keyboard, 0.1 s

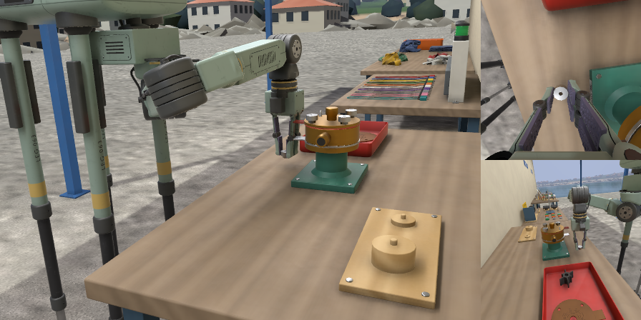R 100 303 1098, 0 100 0, 84 0 -55, 23. Base. Camera 350, -1 29 96, 100 5 0

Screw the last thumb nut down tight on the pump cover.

> d4 r20 s3 q10 x6
